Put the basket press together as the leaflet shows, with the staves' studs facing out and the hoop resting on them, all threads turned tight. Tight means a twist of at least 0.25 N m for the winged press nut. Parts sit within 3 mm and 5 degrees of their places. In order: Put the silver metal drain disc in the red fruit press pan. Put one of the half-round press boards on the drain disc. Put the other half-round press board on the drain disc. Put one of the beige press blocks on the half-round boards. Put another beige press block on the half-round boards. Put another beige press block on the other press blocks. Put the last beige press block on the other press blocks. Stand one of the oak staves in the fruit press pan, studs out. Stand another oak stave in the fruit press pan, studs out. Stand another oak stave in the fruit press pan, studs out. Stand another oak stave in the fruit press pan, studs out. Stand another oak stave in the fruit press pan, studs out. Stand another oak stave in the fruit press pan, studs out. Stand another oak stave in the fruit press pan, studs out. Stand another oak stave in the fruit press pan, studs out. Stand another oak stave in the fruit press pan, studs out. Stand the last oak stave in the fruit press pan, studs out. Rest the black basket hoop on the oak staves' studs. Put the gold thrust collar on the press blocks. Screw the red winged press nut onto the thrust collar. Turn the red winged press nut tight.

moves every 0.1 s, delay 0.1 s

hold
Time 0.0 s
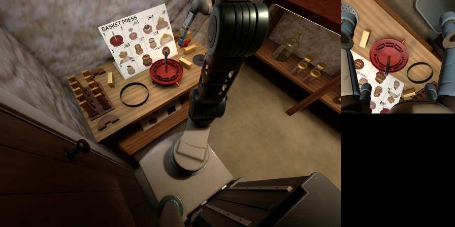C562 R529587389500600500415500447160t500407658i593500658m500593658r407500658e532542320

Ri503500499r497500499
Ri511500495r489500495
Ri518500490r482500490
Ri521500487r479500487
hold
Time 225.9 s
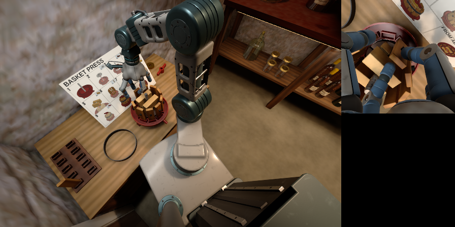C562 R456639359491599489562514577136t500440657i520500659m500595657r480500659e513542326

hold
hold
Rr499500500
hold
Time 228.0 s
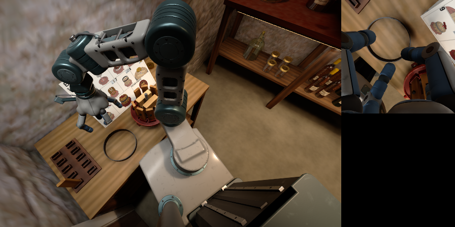C562 R427631309492599488557514581136t500440657i520500657m500595657r480500658e499542315

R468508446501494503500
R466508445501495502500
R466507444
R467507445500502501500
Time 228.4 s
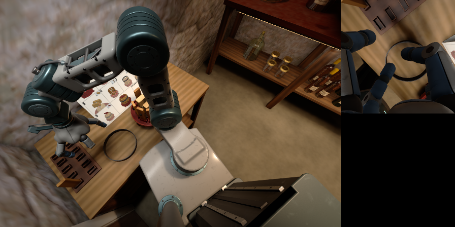C562 R413635285490599489551515585136t500440657i520500657m500595657r480500658e484542309

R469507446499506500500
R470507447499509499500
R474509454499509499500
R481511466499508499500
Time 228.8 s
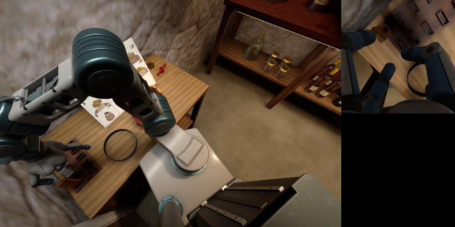C562 R400638262490599489557515581136t500440657i520500657m500595657r480500658e467545296

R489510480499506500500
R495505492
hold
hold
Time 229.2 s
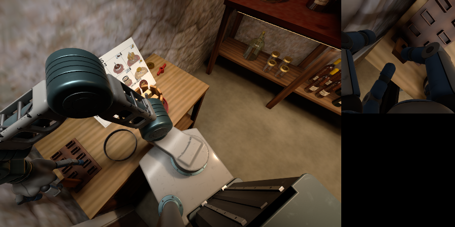C562 R394642252491599489564514576136t500440657i520500657m500595657r480500658e459548289

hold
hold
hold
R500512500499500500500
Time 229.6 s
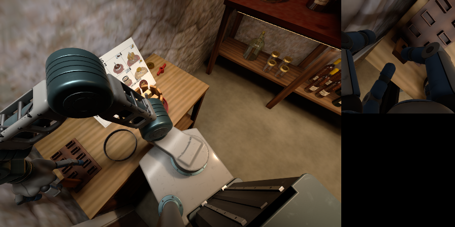C562 R394642252490599489564515576136t500440657i520500657m500595657r480500658e459548289

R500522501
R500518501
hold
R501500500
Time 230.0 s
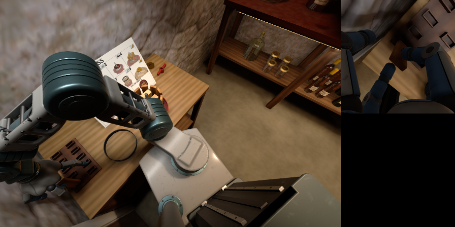C562 R394648252490599488564515575136t500440657i520500657m500595657r480500658e457549288

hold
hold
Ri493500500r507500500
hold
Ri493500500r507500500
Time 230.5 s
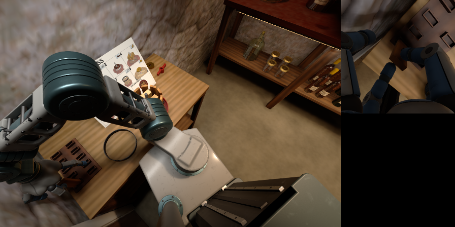C562 R394648252490599488564516575136t500440657i516500658m500595657r484500658e457549288

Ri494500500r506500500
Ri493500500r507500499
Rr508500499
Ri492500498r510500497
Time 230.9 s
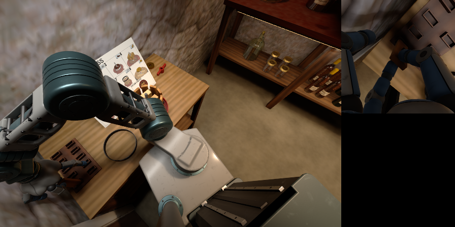C562 R394648252490599488564516575136t500440657i514500660m500595657r487500660e457549288

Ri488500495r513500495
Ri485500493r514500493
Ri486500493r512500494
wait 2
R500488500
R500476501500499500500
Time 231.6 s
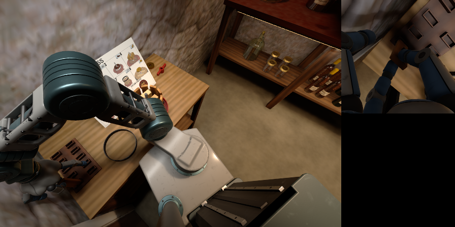C562 R394646252490599488564516575136t500440657i513500660m500595657r487500660e458548289

R503473507500496500500
R507478516501493500500
R513486532501487500500
R520491546501482501500
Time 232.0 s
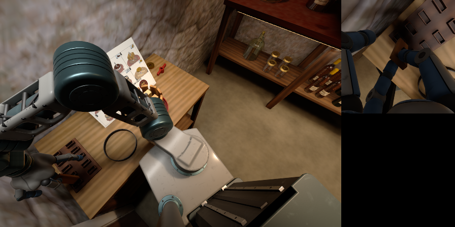C562 R396637257491599488558515580136t500440657i513500660m500595657r487500660e462547292

R525494555501481501500
R527496557501482500500
R528497558501486500500
R529497558500491499500
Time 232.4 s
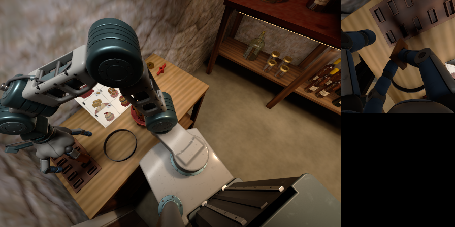C562 R408635283493599487533515593136t500440657i513500660m500595657r487500660e477543307

R530496558500494499500
R529496558500496499500
R527497559500496499500
R524497560500495499500e520501520
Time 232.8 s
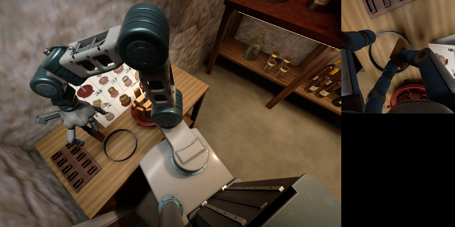C562 R418634304494599486526515595136t500440657i513500660m500595657r487500660e487542314

R524497559501494499500
R526497559501493500500
R531497555501492500500
R537498551500492499500
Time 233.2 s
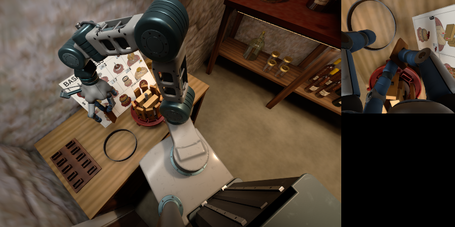C562 R431632332496599486515515598136t500440657i513500660m500595657r487500660e498543322

R543498543500493499500
R545499534500494499500
R538502522500495499500
R528505513500497498500
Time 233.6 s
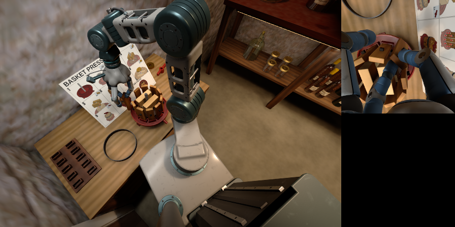C562 R446632346498599485507515599136t500440657i513500660m500595657r487500660e506542324

R514504506
R505502502500500499500
hold
hold
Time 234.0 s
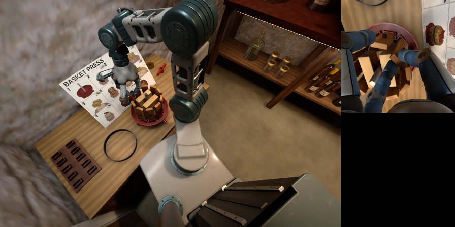C562 R452633348499599485505515599136t500440657i513500660m500595657r487500660e510542325

hold
R500501499
R500502499
R500504500
R500505500
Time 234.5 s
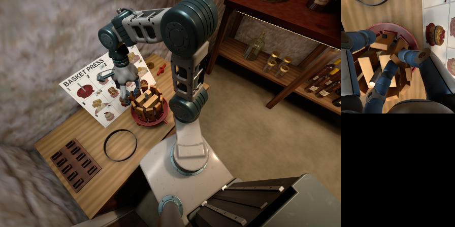C562 R452634348499599485506515599136t500440657i513500660m500595657r487500660e510542325

R500505500
R501505500
R501506500
R500506500
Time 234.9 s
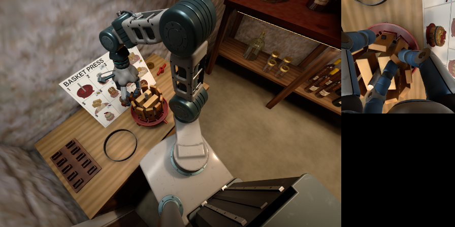C562 R452636348499599485506515599136t500440657i513500660m500595657r487500660e509542325

R499506500
R500505500
hold
hold
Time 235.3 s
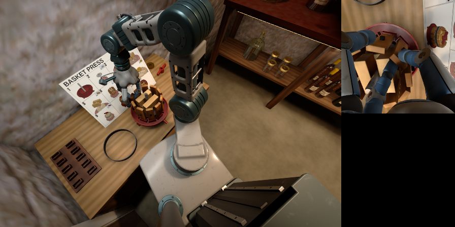C562 R452639348499599485506515599136t500440657i513500660m500595657r487500660e508542326

hold
Ri507500500r493500500
hold
Ri507500500r493500500
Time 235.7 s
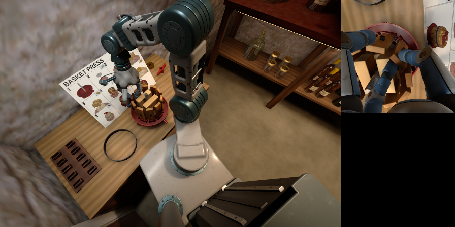C562 R452639348499599485506515599136t500440657i515500660m500595657r485500660e508542326

Ri506500501r498500499
Ri502500501r503500497
Ri499500500r506500497
Ri500500498
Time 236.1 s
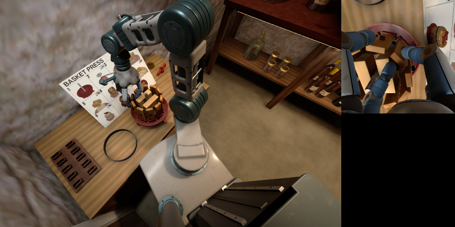C562 R452639348499599485506515599136t500440657i521500661m500595657r484500658e508542326

Ri502500499r502500500
Ri503500499
Ri501500498
hold
hold
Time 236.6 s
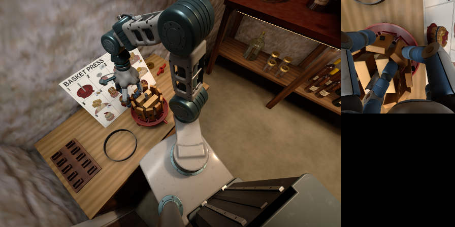C562 R452639348499599485506515599136t500440657i522500658m500595657r486500658e508542326

hold
R500500500499500500500
hold
R500499500
R500496500
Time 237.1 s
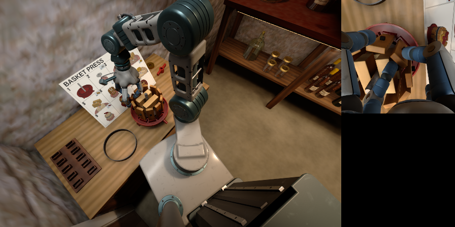C562 R452639348499599484506516599136t500440657i522500657m500595657r486500658e508543326

R498487499501499499500
R496480497502497497500
R489483490504493494500
R483491483506489491500
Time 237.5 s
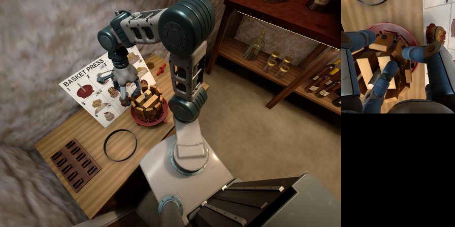C562 R452634348501599485504515599136t500440657i522500657m500595657r486500658e508542324

R478501477509489490500
R478506475511490491500
R486505483508494494500
hold
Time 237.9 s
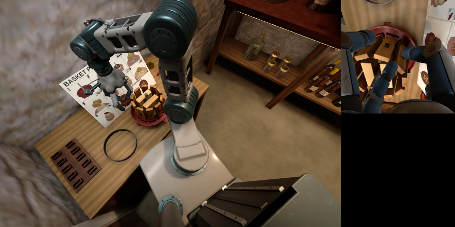C562 R444633340515599498491503600136t500440657i522500657m500595657r486500658e499542321

hold
hold
hold
Rt500497501i505500502m500501500r495500502
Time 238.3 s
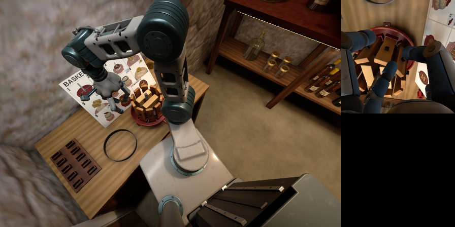C562 R443633338517599501489501599136t500440657i522500657m500595657r486500658e496543320

Rt500481500i530500506m500508496r468500507
Rt500461494i566500500m500518489r428500501
Rt500451486i580500488m500523485r414500489
Rt500459482i571500476m500519486r427500478
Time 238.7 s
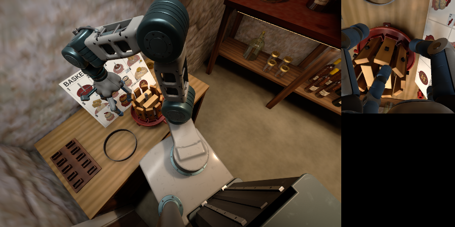C562 R443633338517599501489501599160t500411655i565500663m500606650r440500665e497543320

Ri543500478r453500476
hold
Rt500497498r490500492
hold
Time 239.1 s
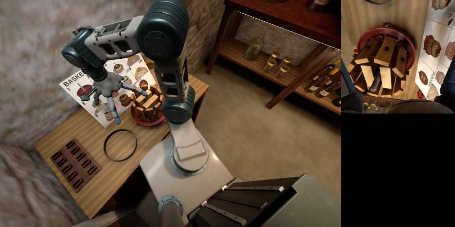C562 R443633338517599501489501599160t500380640i620500641m500619641r380500641e496543320

R497502495503499499500t500513509i487500509m500487509r513500509
R492506486509499496500t500513509i487500509r513500509
R486513472515502494500t500511507i488500508m500488508r512500508
R482521459521508496500t500508505i492500505m500492505r508500505
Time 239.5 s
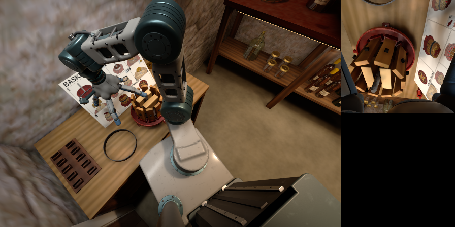C562 R441635336519598507488496599160t500388647i612500646m500611647r388500646e493543319

R483528453521517503500t500506503i493500504m500494503r507500504
R488533451516525512500t500512506i482500508m500482508r518500508
R493536454507531518500t500505503i492500504m500493504r508500504
R495535458498535519500t500510504i484500506m500484506r516500506e497504497
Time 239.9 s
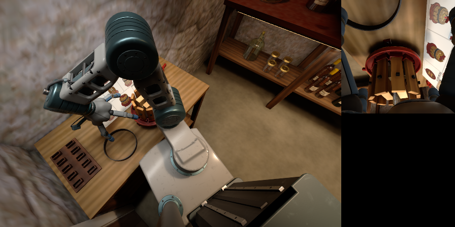C562 R435645318520594528512469594160t500398652i601500652m500601653r399500652e480544308

R497532464491536518500t500497499i506500498m500506498r494500498
R501528471486533516500t500494497i509500496m500509496r491500496
R503524477484527512500t500493497
R503521484486519508500
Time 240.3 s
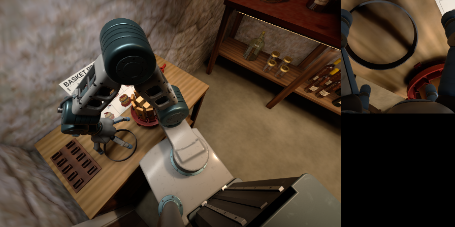C562 R434660302507599515562484577160t500400653i598500654m500597655r402500654e479546308

R503516492490511505500i502500499r498500499
R502508497495505503500
hold
R500499500499500500500
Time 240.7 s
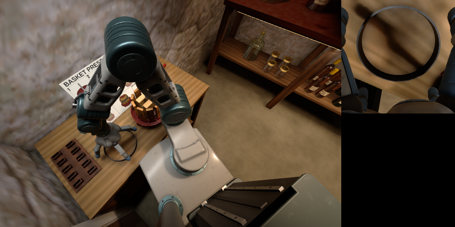C562 R435666298500600501576500565160t500397652i603500652m500602652r397500652e479546310

hold
hold
R500511501
R500521501
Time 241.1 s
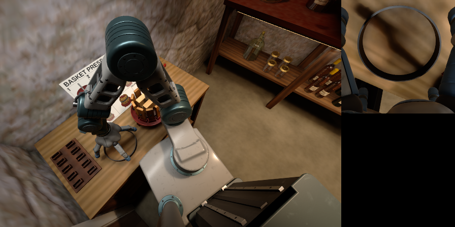C562 R435666297500600500576500565160t500397652i603500652m500602652r397500652e480546310

R500524501
R500521500
R501513500
hold
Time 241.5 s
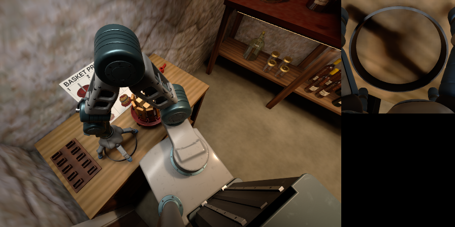C562 R434676298501600500576500565160t500397652i603500652m500603652r397500652e471550308

hold
R500499500
hold
Rt500511506i489500506m500488506r511500506
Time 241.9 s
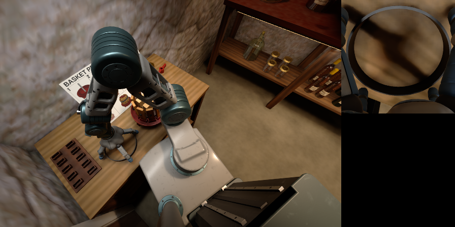C562 R435676298500600500576500565160t500397652i603500652m500603652r397500652e471550308

hold
Rt500511504i489500504m500489504r511500504
Rt500501500i498500501m500498501r502500501
Rt500507502i487500504m500486504r513500504
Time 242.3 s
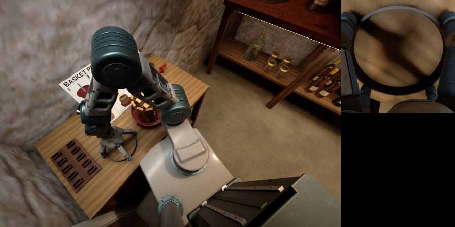C562 R435676298500600500576500565160t500408657i593500656m500594656r407500656e471550308

Rt500516505i473500507m500472507r526500507
Ri473500507m500472507r527500507
R500500500t500514504i477500506m500476506r523500506
Rt500512504i479500506m500478506r520500506
R500500500t500511504i481500506m500480506r519500506
R500499500t500510503i482500505m500481505r518500505
R500498500t500511503i481500505m500480506
R500490501t500514504i476500506m500475507r523500506
R501475502500501500500
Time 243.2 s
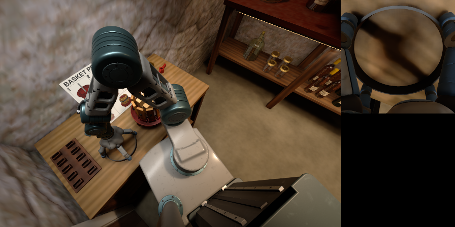C562 R435676298500600500576500565160t500409657i592500657m500592657r408500658e472550308

R502459506500503499500t500513504i478500506m500476506r522500506
R504445511501504498500
R507439517501506498500
R511438520501507498500
